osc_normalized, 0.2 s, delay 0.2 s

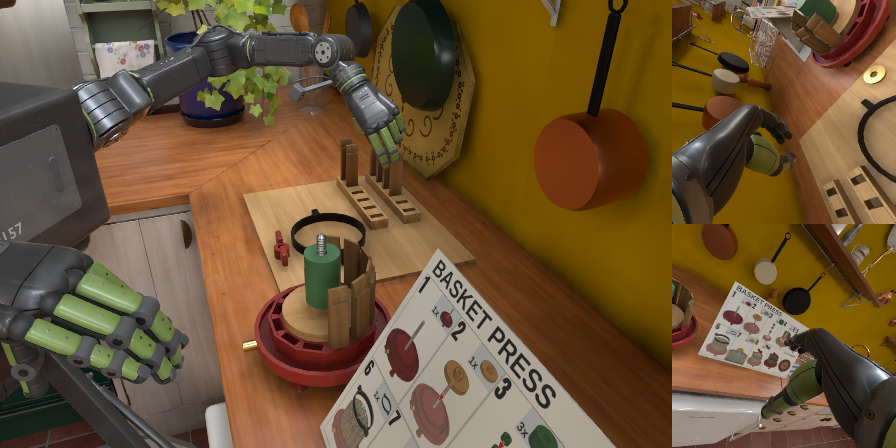R 478 -278 1223, 31 11 -94, 89 32 33, 96, tips 15 -12 123, 21 106 124, 4 106 125, -13 107 122, -28 104 102. L 531 413 1113, 36 21 -91, -59 81 -5, 21, tips 15 -29 125, 24 -65 126, 6 -65 126, -10 -40 66, -21 -39 60. Base. Camera 730 -478 1502, -28 81 -51, 95 32 -1

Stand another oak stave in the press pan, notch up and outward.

[0.000, 0.002, 0.000, 0.000, 0.000, 0.000, -1.00, 0.000, 0.000, 0.000, 0.000, 0.000, 0.000, 0.000, 0.000, 0.000, 0.000, 0.000, 0.000, 0.000, 0.000, 0.000, -0.025, 0.345, -0.057, 0.006, -0.007, -0.014, 0.57, 0.000, 0.000, 0.000, 0.000, 0.000, 0.000, 0.000, 0.000, 0.000, 0.000, 0.000, 0.000, 0.000, 0.000, 0.000, 0.000, 0.000, 0.000]
